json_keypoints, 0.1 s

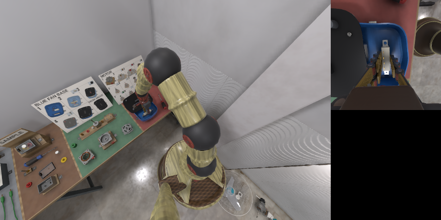R 529 169 865, 0 0 -100, -93 -38 0, 21. Camera 41 173 1704, 47 -16 -87, -32 -95 0
{"arm": {"points": [528.8, 169.7, 985.5, 547.4, 177.1, 865.4, 509.8, 161.7, 865.5]}}

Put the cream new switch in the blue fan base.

{"arm": {"points": [528.8, 169.5, 982.0, 538.1, 173.1, 862.0, 519.6, 165.6, 862.1]}}
